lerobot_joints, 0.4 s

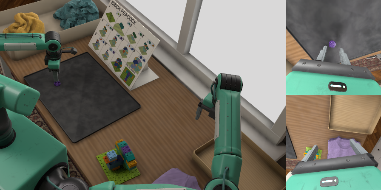R joints 104 57 -88 85 -83 104 -151, 623 -416 279, 0 0 -100, 0 -100 0, 110. L joints 80 61 -86 102 84 -87 -9, 576 363 70, 0 0 -100, -76 -65 0, 43. Torso joints 530. Camera -204 -578 1225, 60 34 -73, 58 -81 10
{"right_j1.pos": 104.2, "right_j2.pos": 56.9, "right_j3.pos": -88.0, "right_j4.pos": 85.2, "right_j5.pos": -83.2, "right_j6.pos": 104.5, "right_j7.pos": -150.6, "right_grip.pos": 100, "left_j1.pos": 80.3, "left_j2.pos": 60.7, "left_j3.pos": -85.7, "left_j4.pos": 101.7, "left_j5.pos": 84.4, "left_j6.pos": -87.1, "left_j7.pos": -8.8, "left_grip.pos": 39, "t1.pos": 529.6}

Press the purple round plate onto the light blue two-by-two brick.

{"right_j1.pos": 104.2, "right_j2.pos": 56.8, "right_j3.pos": -88.0, "right_j4.pos": 85.2, "right_j5.pos": -83.2, "right_j6.pos": 104.5, "right_j7.pos": -150.6, "right_grip.pos": 100, "left_j1.pos": 78.7, "left_j2.pos": 60.6, "left_j3.pos": -86.1, "left_j4.pos": 101.1, "left_j5.pos": 83.1, "left_j6.pos": -85.3, "left_j7.pos": -9.2, "left_grip.pos": 39, "t1.pos": 529.6}
